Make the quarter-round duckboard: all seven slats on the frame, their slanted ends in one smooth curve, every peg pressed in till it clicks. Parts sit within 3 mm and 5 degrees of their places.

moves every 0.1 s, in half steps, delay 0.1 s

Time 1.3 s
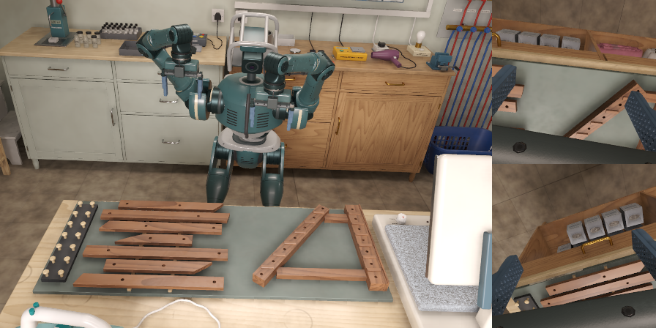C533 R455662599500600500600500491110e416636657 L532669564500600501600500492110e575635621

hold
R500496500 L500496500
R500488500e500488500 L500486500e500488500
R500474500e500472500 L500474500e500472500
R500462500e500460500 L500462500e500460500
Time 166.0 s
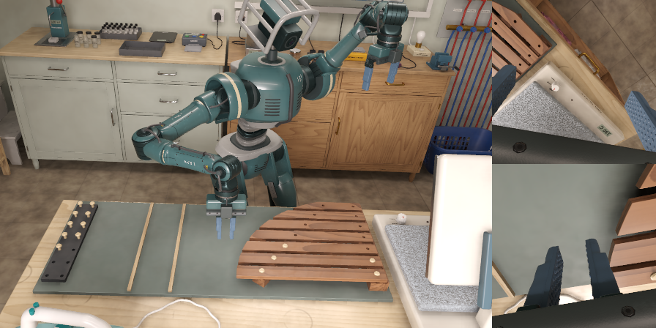C533 R496718482500598483600500504025e434669534 L613629567500600500580500560110e620594639

R388498493497530500500
R387498495497530500500
R387498495497528500500
R385498494497528500500
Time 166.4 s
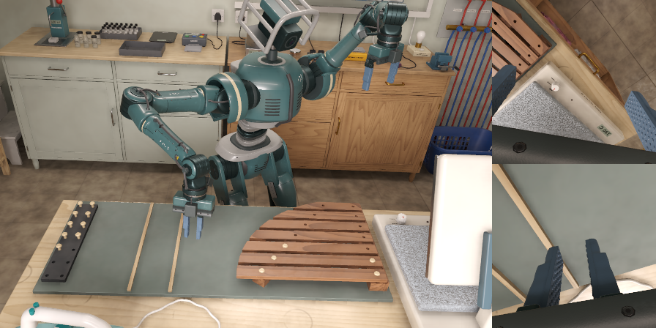C533 R473718481496598481598501482025e427641545 L613629568500600500580500560110e620593639

R387500495497528500500
R387500495497528500500
R387500495499528502500
R387500495498528503500
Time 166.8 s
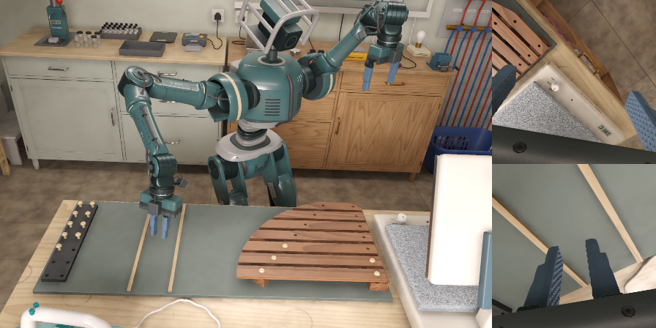C533 R449718480492598481593500463025e425631553 L613629567500600500580500560110e620593639

R388500496498528503500
R388500496499530502500
R388502496499528502500
R388506496498528503500
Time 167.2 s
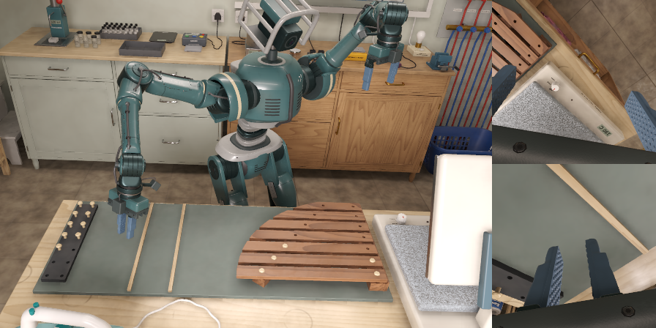C533 R425717479487597482583501444025e424629556 L613629568500600500580500560110e620593639

R388510496498528503500
R388514496498528503500
R391520496498528503500
R397524495498526503500
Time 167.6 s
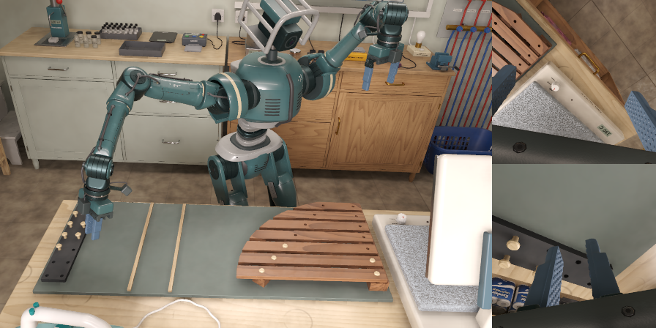C533 R401719478481597483570501428025e423634555 L613629567500600500580500560110e620593639

R414524496499522502500
R431522497499516502500
R453516498499512502500
R470510499500508503500
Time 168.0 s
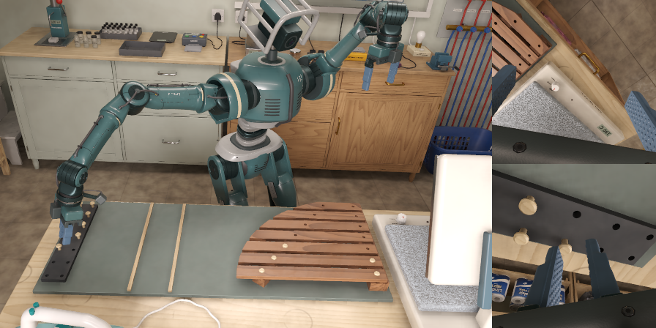C533 R382724478478597486557501418025e423644550 L613629567500600500580500560110e620593639

R486504499
R494502501
R497500500
hold
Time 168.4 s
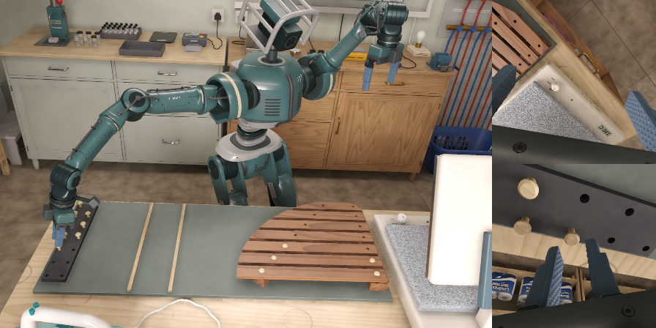C533 R378726478477596487554501416025e424647548 L613629567500600500580500560110e620593639

hold
hold
R502510501
R502520501
R501524498
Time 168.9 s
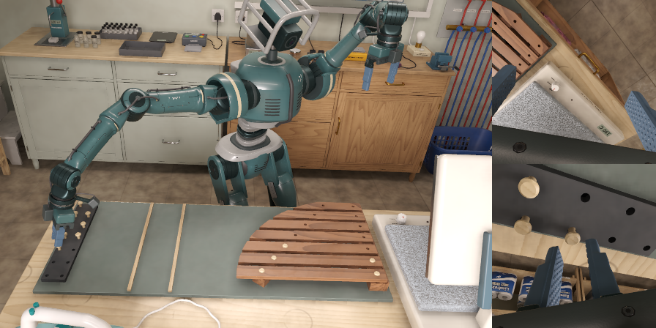C533 R378726478476596487554502416025e424647548 L613629567500600500580500560110e620593639

R501518498
R500512500
R500506500
hold
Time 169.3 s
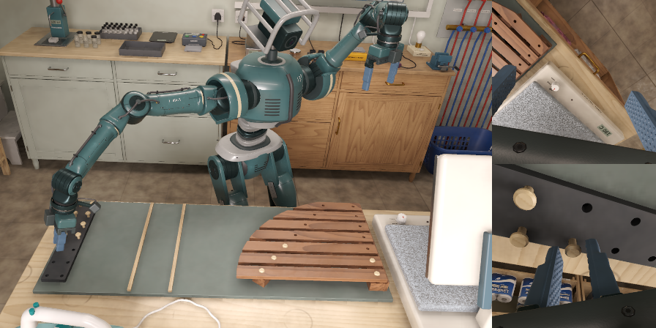C533 R378730478476596487554502416025e424649547 L613629567500600500580500560110e620593639

hold
R500500500500502500475
hold
hold
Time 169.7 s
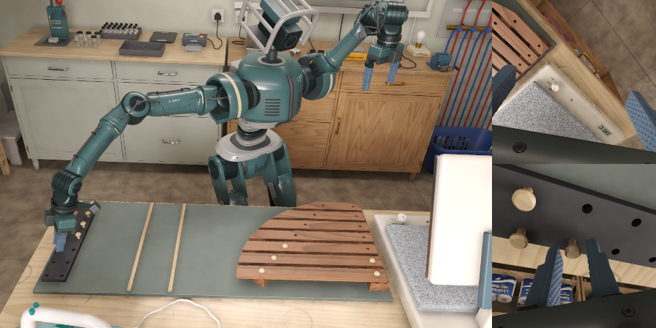C533 R378731478476596487554501416021e424649546 L613629567500600500580500560110e620593639

hold
hold
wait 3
R500488500
R500474500
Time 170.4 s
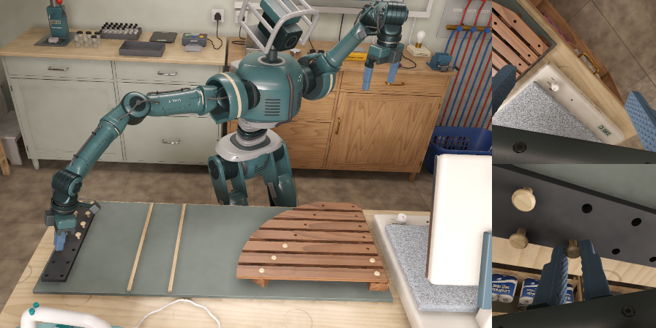C533 R378730478476596487553502415015e424649546 L613629567500600500580500560110e620593639

R499464502
R503460502498498499500
R519452502498494499500
R538444500500490500500
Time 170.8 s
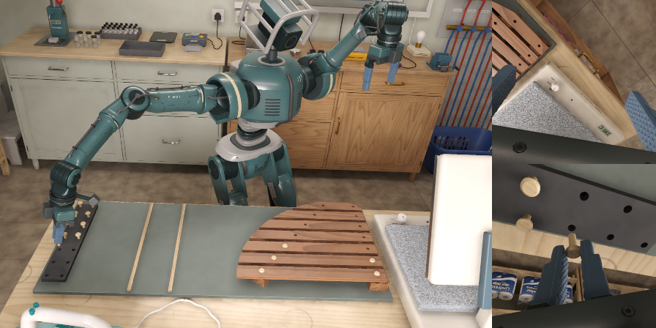C533 R378723478477596486554501416015e423646549 L613629567500600500580500560110e620593639

R567448502500482500500
R593460502500476500500
R607478503500472500500
R613490502501470498500
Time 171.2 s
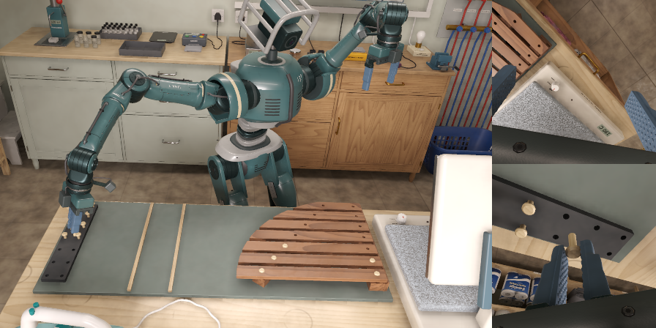C533 R394713478478596483566501424015e423634555 L613629568500600500580500560110e620593639

R613498502501470498500
R613500502501472498500e509474505
R612502504501472498500
R614502504501470498500
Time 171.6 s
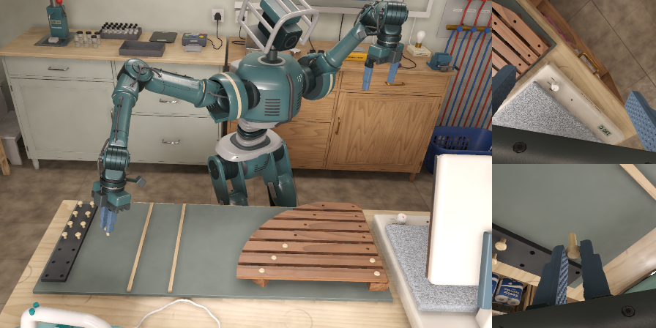C533 R418712479483596479580501440015e424628559 L613629567500600500580500560110e620593639

R613500502498470499500
R613500502498470499500
R612500504501470498500
R612500504501470498500
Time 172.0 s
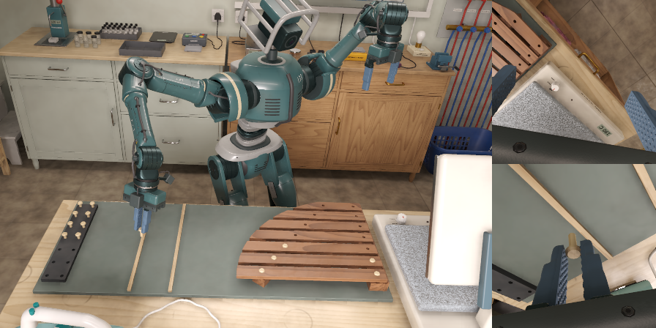C533 R442712479488596476591501459015e425626557 L613629568500600500580500560110e620593639

R613502502500470500500
R613502502500470500500
R614502504500470500500
R613500505501470498500
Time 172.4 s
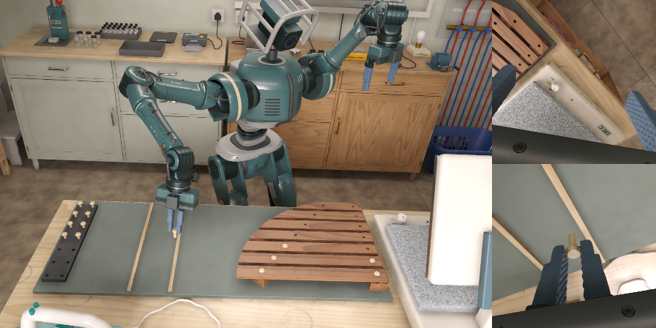C533 R466712480494596474598501480015e426631551 L613629567500600500580500560110e620593639

R614500504501470498500
R612502504500470500500
R599502504500474500500e525666449
R587500503498478499500e546664455
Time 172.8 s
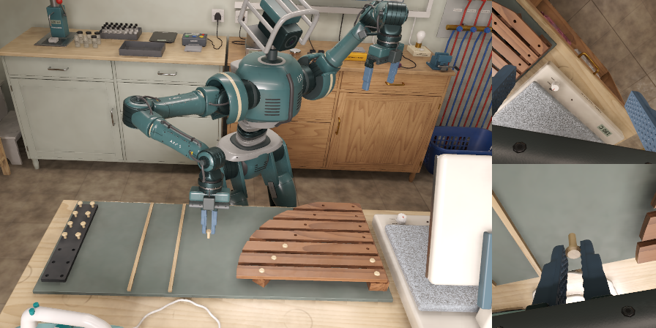C533 R489713481500597474600501502015e428649540 L613629567500600500580500560110e620593639

R590498502498478499500e565632457
R602500504500474500500
R612500504500470500500
R616502505500470500500
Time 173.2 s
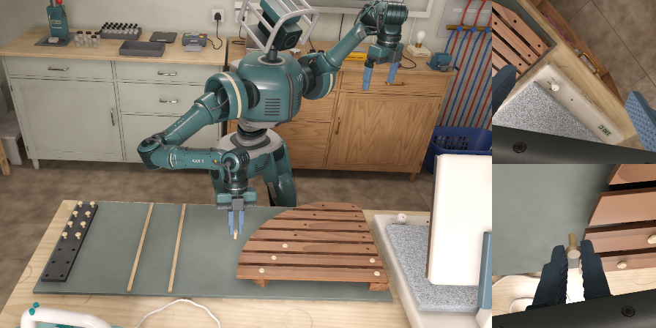C533 R510712481505597474598500519015e441678531 L613629567500600500580500560110e620593639

R615502506500470500500
R613500505498470499500
R613500505498470499500
R612500507500472500500
